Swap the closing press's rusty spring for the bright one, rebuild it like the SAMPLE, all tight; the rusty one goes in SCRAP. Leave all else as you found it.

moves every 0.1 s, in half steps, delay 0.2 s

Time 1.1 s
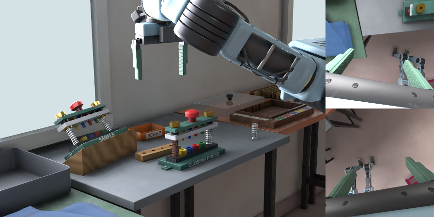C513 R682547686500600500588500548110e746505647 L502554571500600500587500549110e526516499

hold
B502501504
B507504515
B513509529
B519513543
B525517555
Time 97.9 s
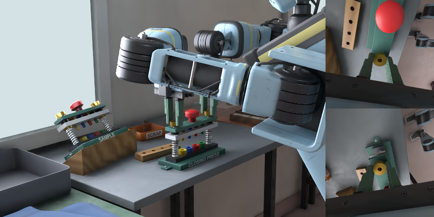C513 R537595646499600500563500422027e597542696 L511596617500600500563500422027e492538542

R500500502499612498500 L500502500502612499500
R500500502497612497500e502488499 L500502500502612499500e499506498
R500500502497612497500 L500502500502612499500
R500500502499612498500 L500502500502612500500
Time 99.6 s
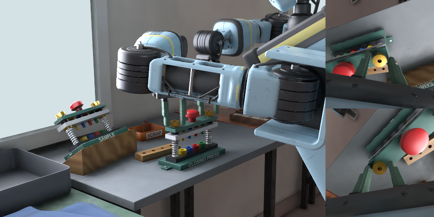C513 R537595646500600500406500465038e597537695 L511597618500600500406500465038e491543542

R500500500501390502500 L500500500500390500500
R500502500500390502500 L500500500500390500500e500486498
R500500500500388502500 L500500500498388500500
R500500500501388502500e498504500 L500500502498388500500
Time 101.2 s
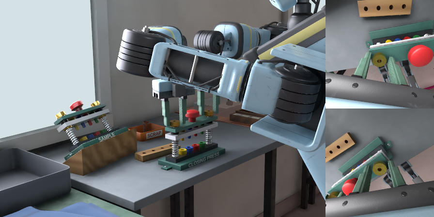C513 R537595646499600500586501550038e597545696 L511596618501600500586499550038e493534542

R500500500502388500500e496508499 L500500500498388500500
R500500500501388502500 L500500502498388501500
R500500500500396502500e502502500 L502500500498396501500e509478504
R500500500500436502500 L502500500500436500500
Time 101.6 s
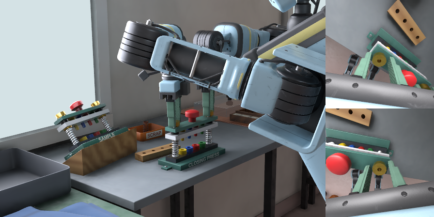C513 R537595646500600500510500599038e596547696 L511596618500600500511500599038e495530543

R500500500500478500500 L500500500500478500500
R500500500500496500500 L498500500500496500500
hold
R500500500500502500462 L500500500500502500462
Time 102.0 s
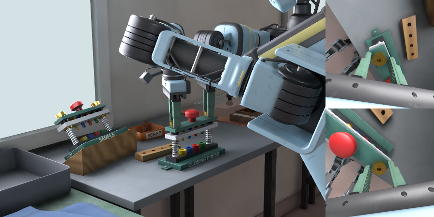C513 R537595646500600499482501598038e596547696 L511596618500600500482500598038e495528543

R500500500500514500500 L500500500500514500500
R500500500500532500500 L500500500500532500500
R500500502500566498500 L500500502502566499500
R500500502500596498500 L500500502502596499500e495512497
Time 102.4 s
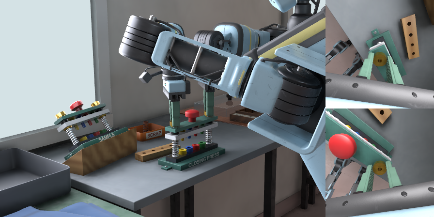C513 R537595646500600499493501600027e597547696 L511596617500600500493500600027e495528543

R500500502500610498500 L500500502502610500500
R500500502499612498500e504488501 L500500502504612501500
R500500502499612498500 L499500504504612499500
R500500502499612498500 L499500504504612499500e495516497
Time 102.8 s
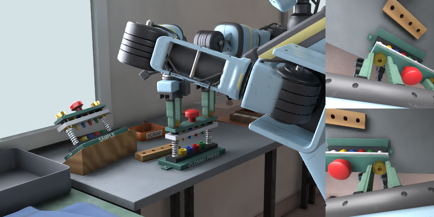C513 R537595646500600500564500577027e597545696 L511596617500600499564501577027e494532542

R500500502499612498500 L499500504502612499500
R500500502499612498500e499492498 L499500504502612499500e495514495
R500500502499612498500 L499500504502612499500
R500500502499610498500e500488498 L499500504502610499500e496516499
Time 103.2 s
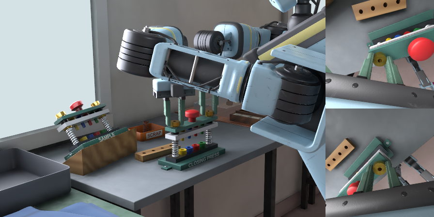C513 R537595646499600500599501515027e597545696 L511596617499600499599501514027e493534542

R500500502499610496500 L499500504503610497500
R500500502499612496500 L501500502503612497500e497512497
R500500502499612496500 L501500502503612497500
R500500502499612498500e500488498 L501500502502612499500e498510500
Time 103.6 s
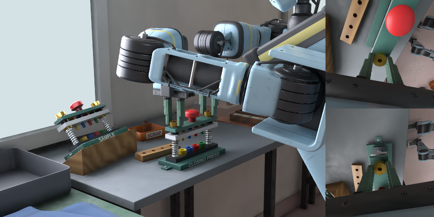C513 R537595646499600500571500429027e597542696 L511596617500600500570500429027e492538542

R500500502499612498500 L501500502502612499500
R500500502499612498500 L501500502502612499500e498510501
R500500502497612497500 L501500502502612499500
R500500500497612497500e502486499 L501502502502612499500e497510495
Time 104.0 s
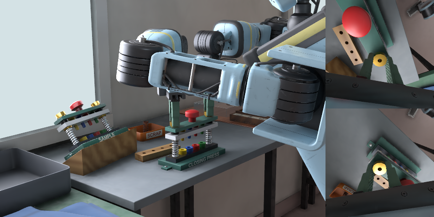C513 R537595646499600501495500400027e597540695 L511596618500600499494499400027e492540542

R500500500499612498500 L500502502502612499500
R500500500499612498500 L500502502503612497500e497510495
R500500500499612498500 L500502502503612497500
R500500500499604498500 L500502502502604499500
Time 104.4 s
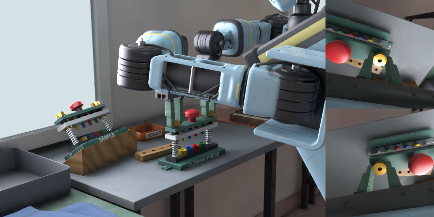C513 R537595646499600500429500429027e597538695 L511597618499600499429499429027e492542543

R500500500499564498500 L500502500502564499500
hold
R500500500498504500500 L500500500502504499500
hold
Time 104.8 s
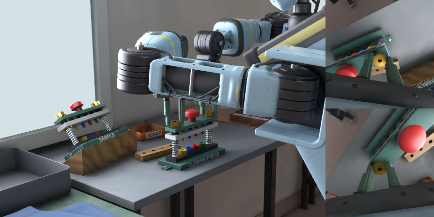C513 R537595646500600500402500481027e597536695 L511597618499600500402499481027e492544543

hold
R500500500500486500511 L500500500500486498511e500496500
R500500500500466500500e500500500 L500500500500466498500
R500500500500434500500 L500500500500434498500
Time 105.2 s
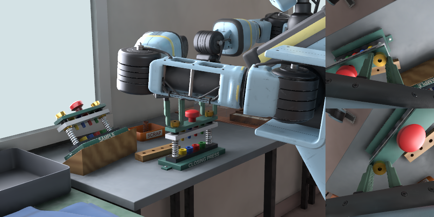C513 R537595646500600500402500481027e597536695 L511597618499600500402499481027e491544543

R498500500500406502500 L500500500500406500500
R500502500500392502500e500510502 L500502500498392500500e501488502
R501500502501388502500 L500500500498388500500
R500500502501388502500 L500498500500388500500
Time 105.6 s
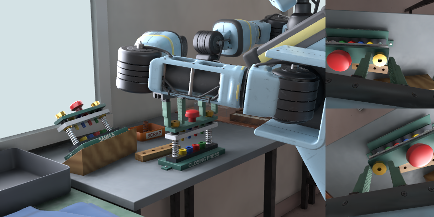C513 R537595646500600499427500432038e597538695 L511597618500600500426500432038e491543542

R500500500500388502500 L500500500498388500500e500492500
R500500500500388502500e501508502 L500500500498388500500
R500500500501390502500 L502500500498388500500
R500500500501390502500 L500500500498388500500
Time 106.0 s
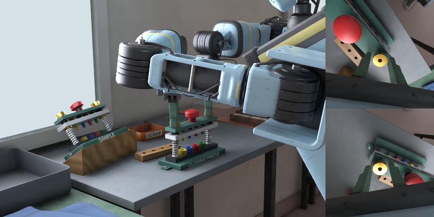C513 R537595646500600499512499401038e597541696 L511597618500600500511500401038e492540542

R500502498500388502500e500508502 L498502500498390500500e503488503
R500500500500388502500 L500500502498390501500
R500500500501388502500 L502498500498388500500
R500500500501388502500e502504500 L500498500498388500500e502488499
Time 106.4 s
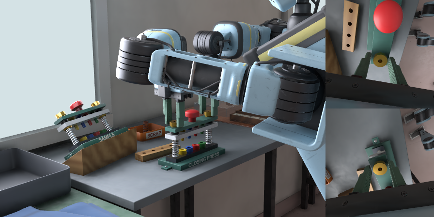C513 R537596646500600500575500434038e597542696 L511597618500600500574500433038e492538542

R500500500500388502500 L500500500498388500500
R500500500500390502500 L500500500498388500500e504484501
R500502500501390502500 L500502500498388500500
R500500500501388502500 L500498500500390500500
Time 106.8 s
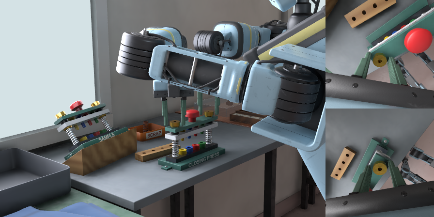C513 R537595646500600499598500521038e597544696 L511597618501600500598499521038e493535542

R500500500501388502500e498504500 L502500500498390500500e506480501
R500500500501388502500 L500500500498388500500
R500500500500388500500 L500500500498388501500
R500500500500390500500 L500500500498390500500e506482501
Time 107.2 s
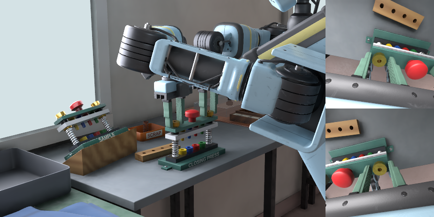C513 R537595646499600500559501581038e597545696 L511597618500600500559500581038e494532542

R500500500501396502500 L500500500498396500500
R500500500501434502500 L500500500500434500500
hold
hold
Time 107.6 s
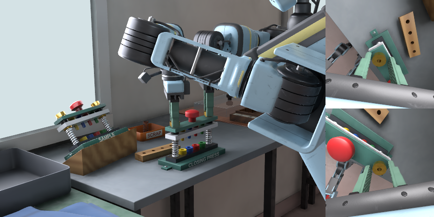C513 R537595646500600500483500599038e596548696 L511597618500600500483500599038e495528543

L500498500500500500500
hold
hold
R500500500500514500462 L500500500500514500462
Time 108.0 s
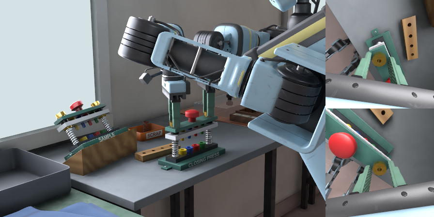C513 R537595646500600500482500598038e596548696 L511597618500600500482500598038e495528542

R500500500500532500500e502492500 L500502500500534500500
R500500500499566498500 L500502500500566500500
R501500502499596498500 L500502502502596500500e496512499
R500500502499608498500 L500502502502610500500
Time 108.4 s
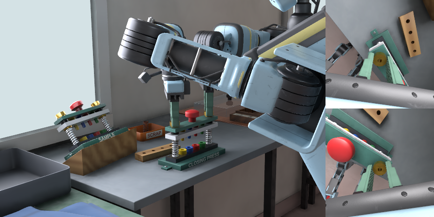C513 R537595646500600500508500600027e596547696 L511597617500600500508500600027e494530542

R500500500499610498500e502492500 L500502502502612500500
R500500500499612498500 L500502502502610499500
R500500500499612498500 L500502502504612499500e495516497
R500500500499612498500e502492500 L499502504504612499500
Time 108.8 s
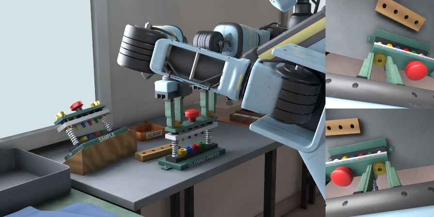C513 R537595646500600500578500562027e596545696 L511597617500600499578501562027e493533543

R500500500499612498500 L499502504502612499500
R500500500499612498500 L499502504502612499500e496514499
R500500500499610498500 L499502504503612497500
R500500500499610498500e500488500 L500502502503612497500
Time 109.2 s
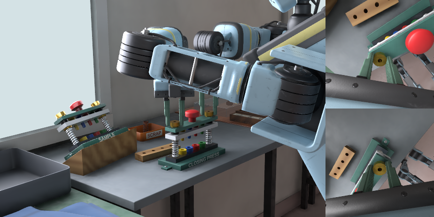C513 R537595646500600500600500494027e597544696 L511597617499600499600501494027e493536542

R500500500499612498500 L500502502503610497500e497512497
R500500500499612496500 L501502502502610499500
R500500500499612496500 L501502502502612499500
R500500500499612498500 L500502502502612499500e496514501
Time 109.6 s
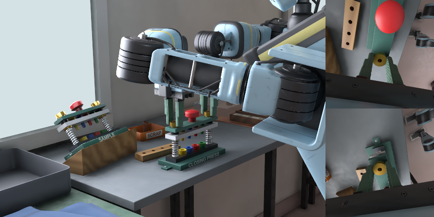C513 R537595646499600500563501422027e597542696 L511597617500600500563500422027e492538542

R498500501497612497500e500490498 L500502502502612499500
R498500501497612497500 L500502502502612499500
R498500501499612498500 L500502502502612499500e497510495
R500500502499612498500 L500502502502612499500
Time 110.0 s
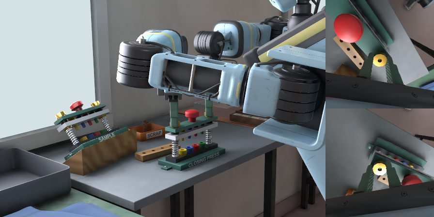C513 R537596646500600500484500401027e597540695 L511597618499600499484499401027e492541542

R500500502499612498500 L500502502502612499500e499506498
R500500502499610498500 L500502502503612497500
R500500502498604500500 L500502502503604497500
R500500502498566500500 L500502500502564499500
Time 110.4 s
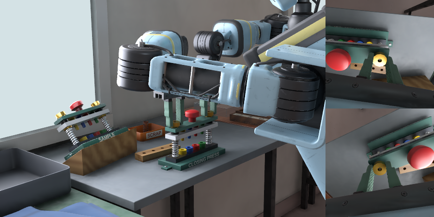C513 R537596646500600500416500445027e597538695 L511597618499600499416499446027e492542543

R500500502498524500500 L500502500502524499500
hold
hold
R500500502500486500511e500494498 L500502502500484498511e500492498
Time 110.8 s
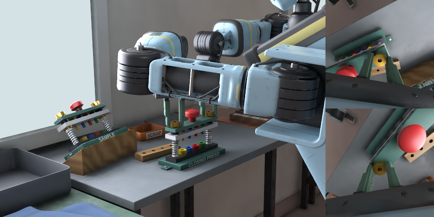C513 R537596646500600500402500482027e597537695 L511597618500600500402500482027e492544543

R500500502500468500500 L500502502500466498500
R500500500500438500500 L500500500500440500500
R500500500500414502500 L500498500500414500500
R500500500500402502500 L500500500500402500500
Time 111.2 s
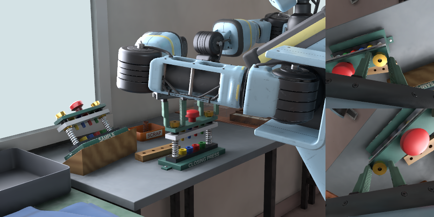C513 R537596646500600500406500466038e597536695 L511597618500600500406500465038e492543543

R500500500500400502500e500506502 L500500500498402500500e499490498
R500500500501400502500 L500500500498402500500
R500500500501402502500 L500498500500400500500
R500502500500402502500 L500500500498400500500e500490498
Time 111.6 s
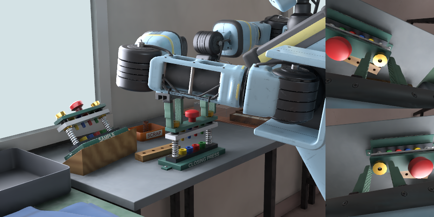C513 R537595646500600500461500408038e597539695 L511597618500600500460500408038e492542542

R500500500500400502500 L500500500498400500500
R500500500501400502500e500502500 L502500500498400500500
R500500498501402502500 L500500500498402500500
R500500498500402502500 L500500500498402500500e503486503
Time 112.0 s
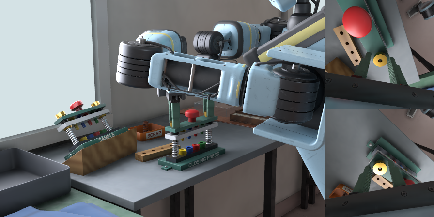C513 R537596646500600500533500406038e597541696 L511597618500600500534500406038e492540542

R500500500500408500500 L500500500498408500500
R500500502500442500500 L500500500500442500500
R500500500500478500500 L500502500500478500500
L500500500
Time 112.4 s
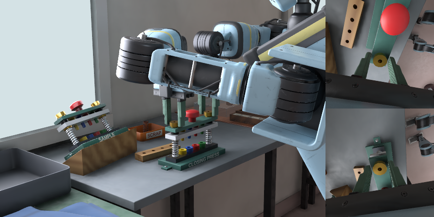C513 R537596646500600499582500442038e597543696 L511597618501600500582500442038e492538542

hold
R500500500500504500462 L500500500500504500462
R500500500500514500500 L500500500500516500500
R500500500500530500500 L500500500500532500500
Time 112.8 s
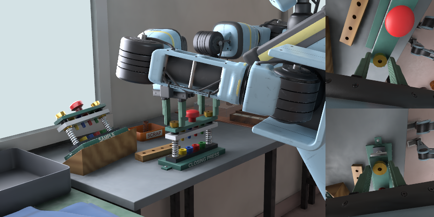C513 R537596646500600499582500443038e597543696 L511597618501600500582500443038e492538542

R500500500500556500500 L498500500502564500500e500504502
R500500500500578498500 L498500500502594500500
R500502500500586498500 L498500501502608500500e496510499
R500502500499588498500e500490498 L498500501502610500500
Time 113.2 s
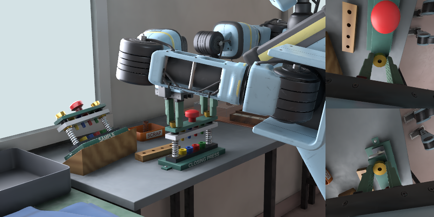C513 R537596646500600500554500416027e597542696 L511597618501600500549500413027e492540542

R500502500499590498500 L498500501504610501500
R500502500499590498500 L498500501504610499500e498508500
R500502500499590498500 L498500501504610499500
R500502500497590497500 L498500501504604499500
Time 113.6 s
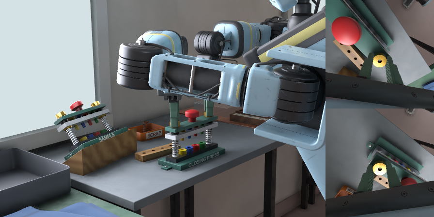C513 R537596646499600500499500400027e597540696 L511597618500600499479499402027e492541542

R498502500497588497500e500490498 L497500503504580499500e499506498
R498502500497586497500 L497500503502552499500
R498502500499568498500 L497500503502526500500
R500502500498546500500
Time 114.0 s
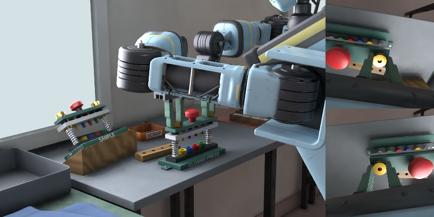C513 R537596646500600500438500421027e597539695 L511597617500600499424500435027e492543542

R500500500498526500500
hold
hold
L500500500500500500500
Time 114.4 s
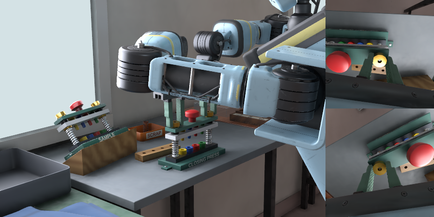C513 R537596646500600500418500442027e597538695 L511597617500600499420500440027e492543542

hold
hold
hold
R498500500500502500519 L500500500500500500519
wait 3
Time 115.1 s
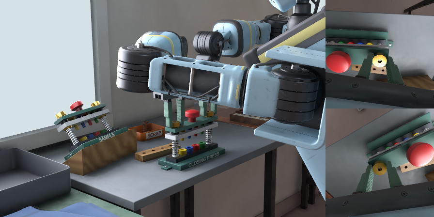C513 R537596646500600500418500442037e597538695 L511597617500600499420500440037e492543542

hold
R502482500 L500482502502502500500
R501460502 L498460501
R509442513 L488442489
R523436526 L477436476
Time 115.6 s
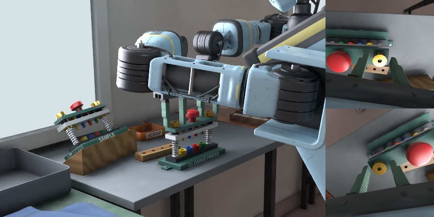C513 R537594646500600500418500443046e597537695 L511596618500600500419500441046e492543542

R541446545 L461446458e490474454
R553462560 L446462442e485482433
R551478555 L449478445e486494437
R537486542 L463486458e491498453
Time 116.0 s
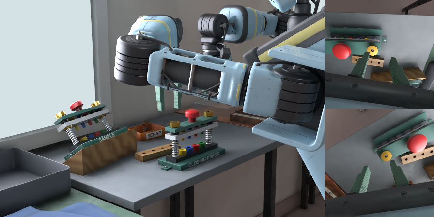C513 R544581653500600500418500443046e609533699 L504582611500600500419500441046e490536533

R521492524 L479492476
hold
hold
hold
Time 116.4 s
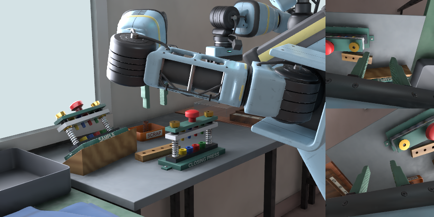C513 R550578661500600500418499443046e616533701 L497579603500600500419500441046e489536527

R500500500
L500500500
hold
hold
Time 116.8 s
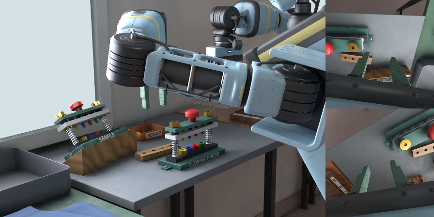C513 R551578661500600500418500443046e616533701 L497580603500600500419500441046e489536527

hold
hold
hold
hold
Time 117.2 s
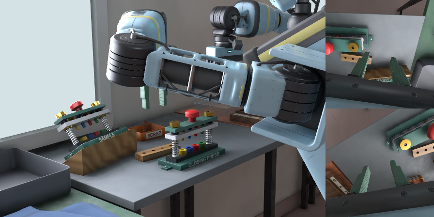C513 R551578661500600500418500443046e616533701 L497580603500600500419500441046e489536527

hold
hold
hold
hold
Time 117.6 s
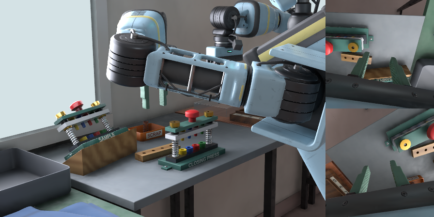C513 R551578661500600500418500443046e616533701 L497580603500600500419500441046e489536527

done
